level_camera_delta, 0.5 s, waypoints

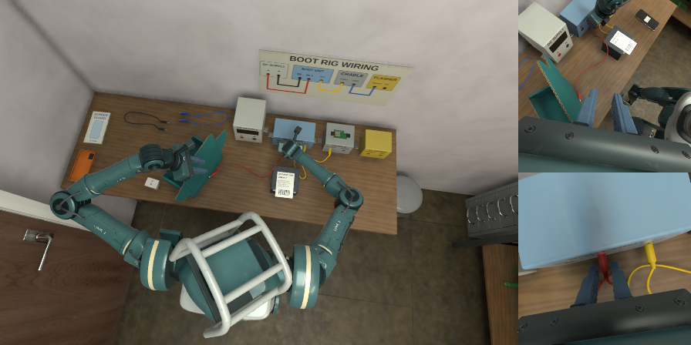R 147 1274 543, 7 91 40, 99 -1 -16, 21. L -193 965 342, 52 84 15, 27 1 -96, 24. Base. Camera 1322, 0 95 32, 100 0 0

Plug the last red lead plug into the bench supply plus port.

R498476488501501499513 L500500500 B500500500
